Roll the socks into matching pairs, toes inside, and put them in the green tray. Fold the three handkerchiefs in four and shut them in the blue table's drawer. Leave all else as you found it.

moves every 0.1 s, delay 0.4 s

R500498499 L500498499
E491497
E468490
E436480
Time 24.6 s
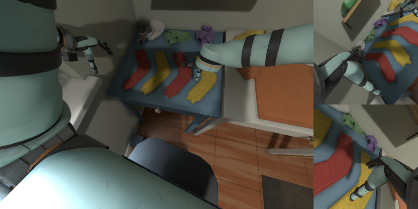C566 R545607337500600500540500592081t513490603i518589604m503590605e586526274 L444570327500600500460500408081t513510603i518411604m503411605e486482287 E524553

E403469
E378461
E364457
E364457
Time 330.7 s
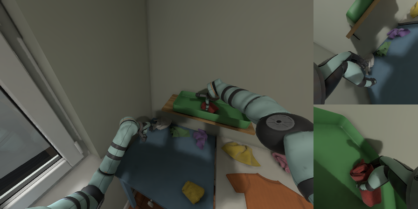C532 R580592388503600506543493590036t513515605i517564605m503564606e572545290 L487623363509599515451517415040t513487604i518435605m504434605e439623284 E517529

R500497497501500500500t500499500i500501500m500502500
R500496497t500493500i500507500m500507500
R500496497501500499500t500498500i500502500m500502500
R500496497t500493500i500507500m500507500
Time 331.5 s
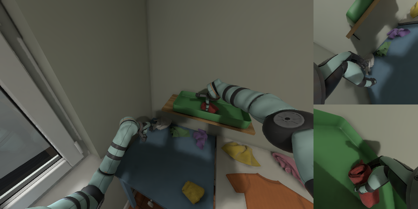C532 R580591388505600509543490590055t512506605i518573606m503573606e575542289 L487623363509599515451517415040t513487604i518435605m504434605e439623284 E517529

R499477493502500499500t500496500i500504500m500504500
R498476494503500499500t500494499i500506499m500507499
R499477494503500499500i500503499
R499482495
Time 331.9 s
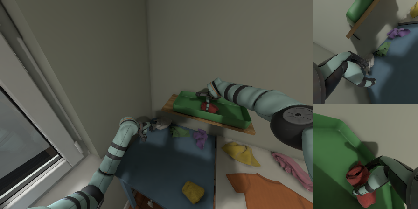C532 R580588388505599511543488589068t512499605i518579606m503579606e577538288 L487623363509599515451517415040t513487604i518435605m504434605e439623284 E517529

R500488496501500499500
R500493497
hold
hold
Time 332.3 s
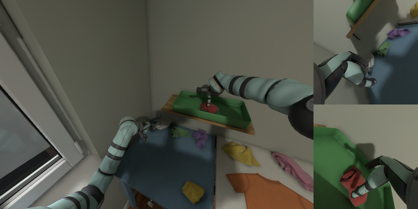C532 R579577386507599515543483589081t512493604i518586605m503586605e579528285 L487623363509599515451517415040t513487604i518435605m504434605e439623284 E517529

hold
hold
hold
R500499499
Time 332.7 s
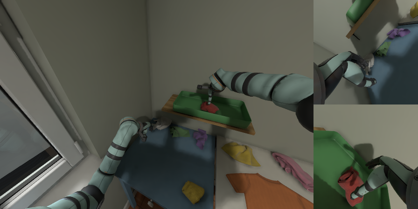C532 R579575386508598516543482589081t512492604i518587605m503587605e580527285 L487623363509599515451517415040t513487604i518435605m504434605e439623284 E517529

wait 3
R497497491
R494495484
R491492474500501500500
R487491466500502500500
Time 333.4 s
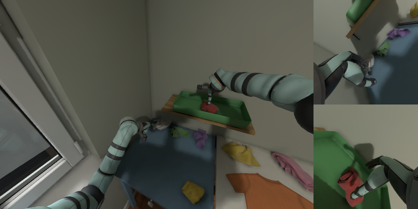C532 R579576386508598516543482589081t512492604i518587605m503587605e579528285 L487623363509599515451517415040t513487604i518435605m504434605e439623284 E517529

R484490459
R484491457499502501500
R485492458499503501500e500472480
R485495461499503500500
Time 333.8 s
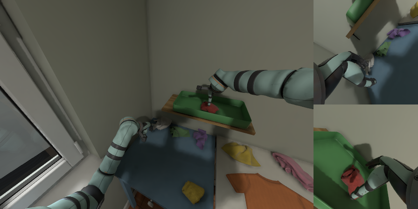C532 R576574378508598516543482588081t512492604i518587605m503587605e583516278 L487623363509599515451517415040t513487604i518435605m504434605e439623284 E517529

R486500465498502500500
R487504469498502500500
R488510470
R488516470498502501500
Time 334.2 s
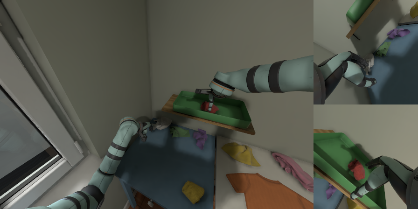C532 R569571361508598517546481587081t512492604i518587605m503587605e584503269 L487623363509599515451517415040t513487604i518435605m504434605e439623285 E517529

R489520470498503501500
R489522472
R489524474499502501500
R489526475498502501500
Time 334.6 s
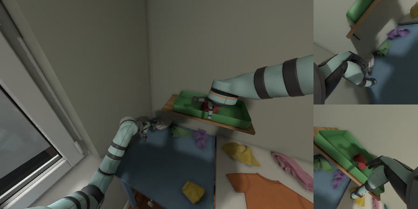C532 R564573349509598516548482586081t512492604i518587605m503587605e584499265 L487623363509599515451517415040t513487604i518435605m504434605e439623285 E517529

R490526476498502501500
R492526478
R492526480499502500500
R493526482499502500500
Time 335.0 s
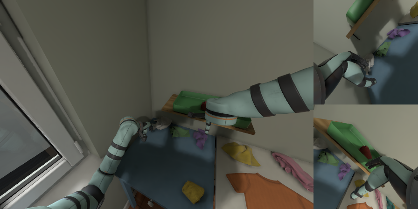C532 R558585335508599514552484584081t512492604i518587605m503587605e582499267 L487623363509599515451517415040t513487604i518435605m504434605e439623285 E517529

R493527483499502501500
R493529484499502501500
R494530485499502501500
R494530485499502501500
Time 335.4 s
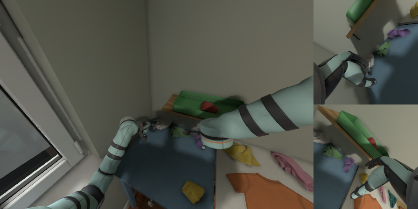C532 R555597327508599512554486583081t512492604i518587605m503587605e578503272 L487623363509599515451517415040t513487604i518435605m504434605e439623285 E517529

R495531485499502500500
R495533486499502500500
R494533487499502501500
R495533488
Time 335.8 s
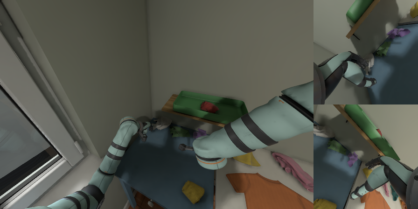C532 R552611320507599510557488581081t512492604i518587605m503587605e574511279 L487623363509599515451517415040t513487604i518435605m504434605e440623285 E517529

R496532489500501501500
R496532489500501500500t501499500i500501500m500501500
R495534489500501500500
R495537489500501500500
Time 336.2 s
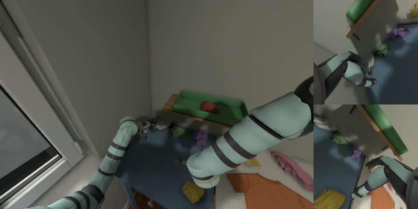C532 R549626314507599509559489580081t512492604i518587605m503587605e569524285 L487623363509599515451517415040t513487604i518435605m504434605e440623285 E517529

R496539489500501500500t500499500
R496539490500501501500i500501500m500501501
R497531492
R498521494m500501500
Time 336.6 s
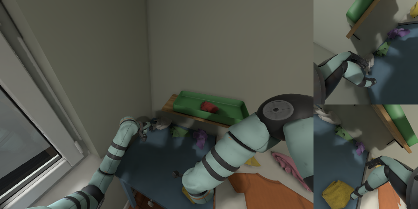C532 R547642310507599508561489579081t513491604i518588605m503588605e564538290 L487623363509599515451517415040t513487604i518435605m504434605e440623285 E517529

R499510496
hold
hold
hold
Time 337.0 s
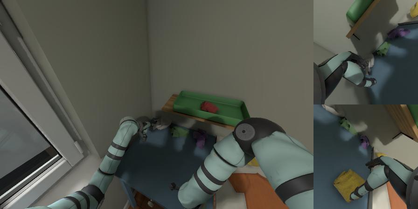C532 R545656307506599508562490578081t513491604i518588605m503589606e561550291 L487623363509599515451517415040t513487604i518435605m504434605e440623284 E517529

hold
R501499500
hold
R501498500
hold
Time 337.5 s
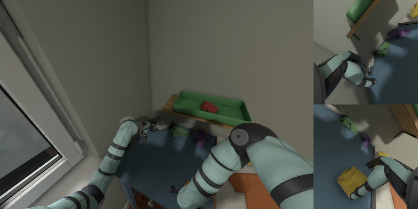C532 R545659306506599508562490578081t513490604i518588605m503589605e560553291 L487623363509599515451517415040t513487604i518435605m504434605e440623285 E517529

hold
hold
R501504499500501500500
R501509500
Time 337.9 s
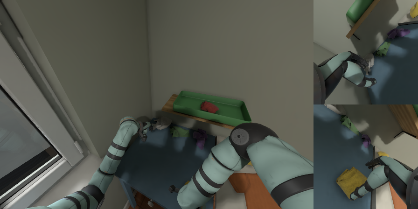C532 R545659307506599508562490578081t513490604i518588605m503589605e560553291 L487623363509599515451517415040t513487604i518435605m504434605e440623285 E517529

R501514501500502500500
R501517500
R501516500500501501500
R501514500
R501511499
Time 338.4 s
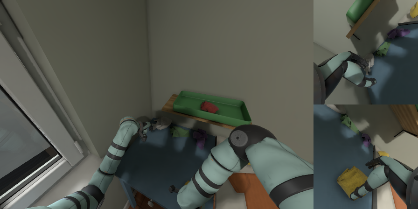C532 R545662307506599508563490577081t513490604i518588605m503589605e560557291 L487623363509599515451517415040t513487604i518435605m504434605e440623285 E517529

R500509498501500499500
R500506499
R500503499t500501500i500499500m500499500
R501501499501500500500i500499500
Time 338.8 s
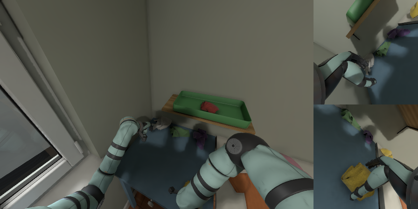C532 R545670307506600507564491576081t513490604i518588605m503589605e560563291 L487623363509599515451517415040t513487604i518435605m504434605e440623285 E517529

Rt500502501i500498500m500497500
hold
Rt500504501m500497500
R500499499t500506501m500499500
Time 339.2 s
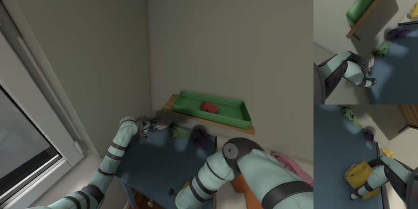C532 R545673307507599508564489576081t513491604i518586605m503589605e559566290 L487623363509599515451517415040t513487604i518435605m504434605e440623285 E517529

R500499499501500499500t500514503i500498501m500496501
R501499499t500504500i500501499m500495500
Ri500498499m500495500
Ri500495499m500496500
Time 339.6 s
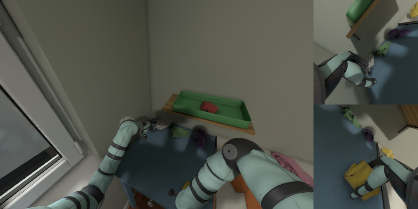C532 R546673307507599509564489576078t513494604i518582606m503586605e559566290 L487623363509599515451517415040t513487604i518435605m504434605e440623285 E517529

Rt500501499i500497499m500495500
R501499500i500497499m500495500
Rt500506500i500497500m500495500
Rt499504500i500495500m500495500
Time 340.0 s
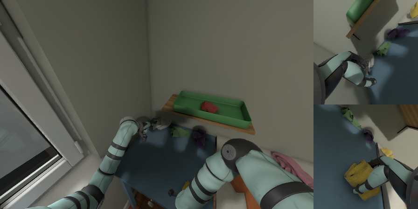C532 R546673307508599509564488576068t513500605i517580606m503581605e558566290 L487623363509599515451517415040t513487604i518435605m504434605e440623285 E517529

Rt499506500i500494500m500495500
R500498499501500500500m500495500
Rt500506500i500495500m500493500
Rt500509500i500495500m500495500
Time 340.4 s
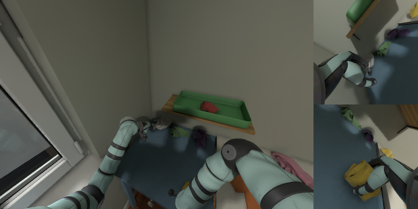C532 R546673308508599509564488576060t513503605i517575605m503576605e558566290 L487623363509599515451517415040t513487604i518435605m504434605e440623285 E517529

R500499498500500499500t500510500i500495500m500495500
Rt500505500i500495500m500495500
R500499499501500500500t500504500i500495500m500495500
R500499499501500500500t500504500i500495500m500495500
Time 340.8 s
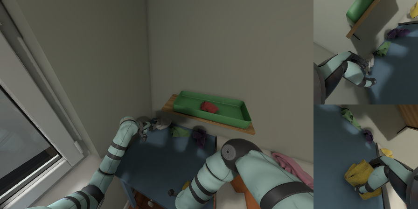C532 R546673308508599510564487576048t512509605i517569605m503569605e558566290 L487623363509599515451517415040t513487604i518435605m504434605e440623285 E517529

Rt500502500i500498500m500499500
Rt501515496i500491498m500495498
Rt503527491i500483495m500490497
Rt503529490i500481495m500489497
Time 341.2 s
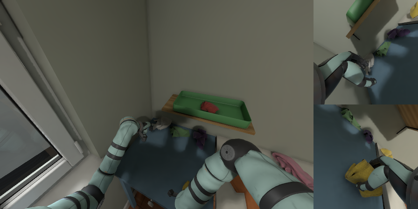C532 R546673308509599511564486576036t512515605i517563605m503564605e557567290 L487623363509599515451517415040t513487604i518435605m504434605e440623285 E517529

Rt502517494i500489497
Rt501507498i500493499m500497500
Rt500500501i500498500m500499501
Rt500493502i500502501m500501501
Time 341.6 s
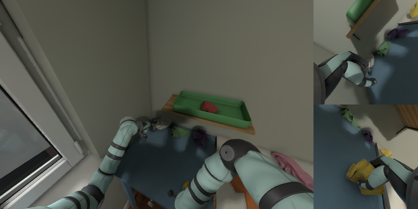C532 R546673307509599511564486576013t513530601i517554603m503557603e557567290 L487623363509599515451517415040t513487604i518435605m504434605e440623285 E517529

R501497499m500500501
R501495500
R501491500
R501487500
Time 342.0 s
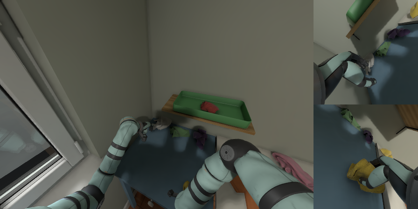C532 R546673308509599511564486576015t513528603i518554604m503556604e557567290 L487623363509599515451517415040t513487604i518435605m504434605e440623285 E517529

R501483500
R502481500
R502479501
R502478501
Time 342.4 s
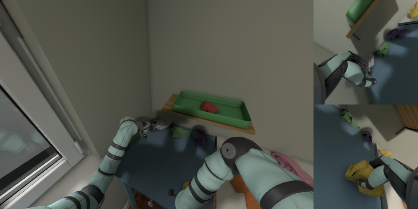C532 R546669308509599511564486576020t513523604i518556605m503556605e557563291 L487623363509599515451517415040t513487604i518435605m504434605e440623285 E517529

R502478501
R502479501
R502480501
R501483501
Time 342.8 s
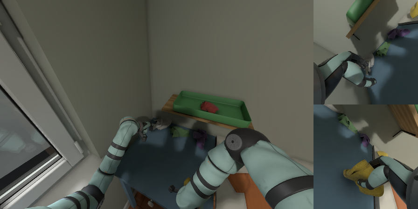C532 R546661309509599511564486576020t513523604i518556605m503556605e559555291 L487623363509599515451517415040t513487604i518435605m504434605e440623285 E517529

R501487500
R501490499
R501494500
hold
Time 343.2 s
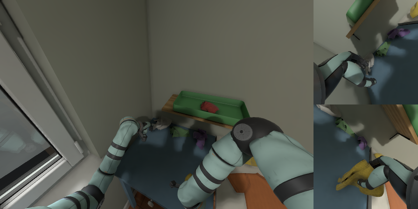C532 R547653309509599511564486576020t513523604i518556605m503556605e560547291 L487623363509599515451517415040t513487604i518435605m504434605e440623285 E517529

hold
hold
hold
hold
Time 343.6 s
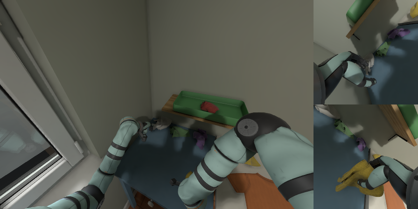C532 R547650310509599511564486576020t513523604i518556605m503556605e560545291 L487623363509599515451517415040t513487604i518435605m504434605e440623285 E517529

hold
hold
hold
hold
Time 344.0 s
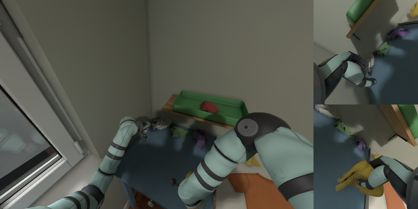C532 R547650310509599511564486576020t513523604i518556605m503556605e560545291 L487623363509599515451517415040t513487604i518435605m504434605e440623285 E517529

hold
hold
hold
hold
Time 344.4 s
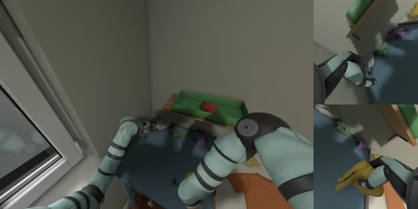C532 R547650310509599511564486576020t513523604i518556605m503556605e560545291 L487623363509599515451517415040t513487604i518435605m504434605e440623285 E517529

hold
R501496499
R501492499
R502487500
